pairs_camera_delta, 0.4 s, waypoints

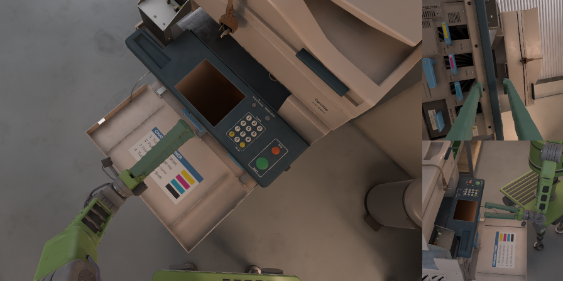R -78 -27 804, 73 -68 6, -7 -16 -98, 64. Camera 1685, 0 -24 -97

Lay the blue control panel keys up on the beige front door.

position x=+36 y=-36 z=+8 rotation rx=-0.1 ry=+0.0 rz=+0.0
